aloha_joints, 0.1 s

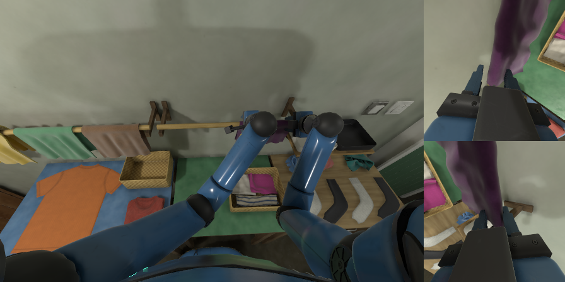R joints 23 20 124 17 -101 -104, 583 -363 1254, 71 0 -71, 71 0 71, 37. L joints -48 38 93 -32 -97 -56, 583 -168 1264, 70 0 -71, -71 0 -70, 48. Torso joints 840. Base. Head -3 52. Camera 107 -4 1759, 62 -3 -78, -5 -100 0
[-0.838, 0.667, 1.625, -0.556, -1.686, -0.976, 0.51, 0.405, 0.349, 2.169, 0.289, -1.765, -1.807, 0.39, 0.840, 0.000, 0.000, 0.000, -0.053, 0.900]

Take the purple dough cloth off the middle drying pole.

[-0.839, 0.666, 1.630, -0.555, -1.689, -0.976, 0.46, 0.409, 0.347, 2.183, 0.292, -1.780, -1.804, 0.38, 0.840, 0.000, 0.000, 0.000, -0.053, 0.900]
